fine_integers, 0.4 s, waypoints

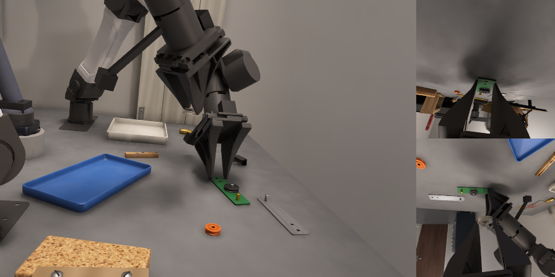R 309 -137 913, 54 35 -76, -56 83 -1, 27. L 389 -66 773, 13 -64 -76, 98 19 1, 29. Camera 240 -649 993, 19 95 -24, 98 -16 14
30903,-13716,91295,-7163,23455,2511,2670,38887,-6641,77343,16138,19428,-5943,2904

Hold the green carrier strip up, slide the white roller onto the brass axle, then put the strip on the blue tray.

30991,-13696,91225,-7172,23487,2500,2211,39470,-7443,77388,16005,19017,-5917,2424
